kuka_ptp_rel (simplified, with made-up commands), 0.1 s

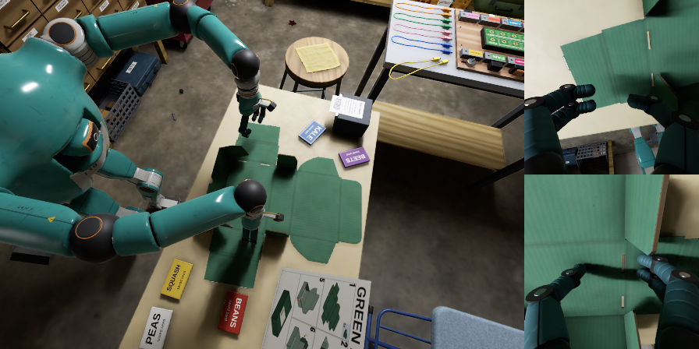R joints 115 32 -88 44 -80 82 -56, 666 -100 19, 1 -1 -100, 3 -100 1, 73, tips 0 -46 145, 12 44 146, -12 44 146. L joints 101 62 -63 84 -90 88 -61, 602 205 76, 8 -10 -99, -28 -96 7, 40, tips 0 29 129, 12 -28 131, -12 -27 131. Torso joints 385. Base. Camera 724 -275 769, -8 41 -91, 98 19 0

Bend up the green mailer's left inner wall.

R: GRIP(71.0)
L: PTP_REL {A1 -1.05, A2 -0.79, A3 -0.09, A4 -5.16, A5 1.80, A6 1.20, A7 -7.79}
L: GRIP(39.2)
